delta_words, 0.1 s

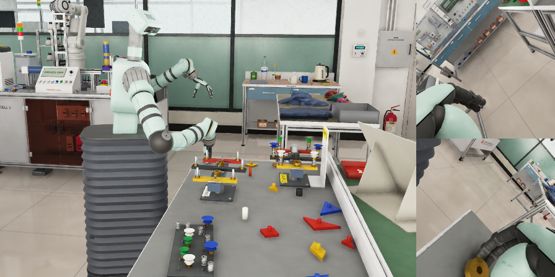R 2 566 1956, 0 100 0, 13 0 99, 25, tips 13 18 105, 20 55 106, 5 56 105. L -30 343 2517, 0 100 0, -100 0 3, 81, tips 13 10 103, 18 -89 104, 3 -90 105. Base. Camera 1382, 0 23 97, 100 -1 0

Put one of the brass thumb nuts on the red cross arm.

R right 1 up 15 near 1 tipaway 0 close 16t501518495i499493498m500493497 L right 0 B500500500
